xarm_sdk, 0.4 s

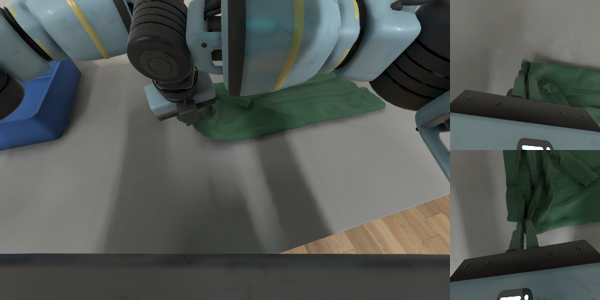R 503 80 95, 31 3 -95, 35 -93 8, 6. L 687 117 95, 31 -1 -95, 21 -97 8, 6. Base. Head 0 56. Camera 217 0 390, 56 0 -83, 0 -100 0
right.set_servo_cartesian([503.2, 80.4, 94.6, 175.0, -17.6, 22.2])
right.set_gripper_position(50)
left.set_servo_cartesian([687.3, 117.4, 94.8, 175.0, -17.4, 13.8])
left.set_gripper_position(43)
base.move(0.0, 0.0, 0.0)
head.move(0.1, 56.0)

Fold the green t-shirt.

right.set_servo_cartesian([508.8, 57.2, 144.8, 181.1, -19.2, 17.5])
right.set_gripper_position(11)
left.set_servo_cartesian([693.9, 94.6, 145.6, 181.0, -19.3, 15.1])
left.set_gripper_position(56)
base.move(0.0, -0.1, 0.0)
head.move(0.1, 55.9)
